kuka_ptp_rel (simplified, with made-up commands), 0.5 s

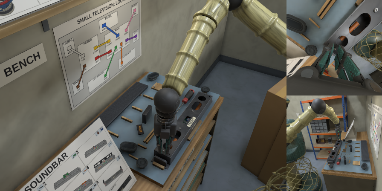R joints 125 15 51 105 121 58 153, 681 51 106, 0 0 -100, -100 -10 0, 15. Torso joints 571. Base. Camera 631 727 897, 15 -77 -62, -98 -18 -1

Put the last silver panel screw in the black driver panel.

PTP_REL {A1 -2.01, A2 11.30, A3 0.92, A4 1.80, A5 -5.84, A6 4.93, A7 -36.20}
